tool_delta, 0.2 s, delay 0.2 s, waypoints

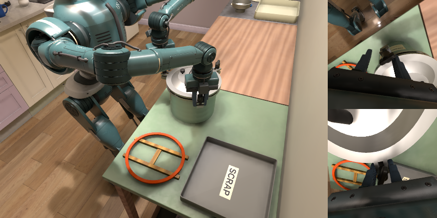R 107 565 608, 0 100 -1, 100 0 8, 29. L -36 534 797, 1 100 0, 94 -1 33, 51. Base. Camera 1486, -4 70 71, 100 5 0

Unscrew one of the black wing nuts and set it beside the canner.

R500500500500500499472 L525476499500500500500 B499500500
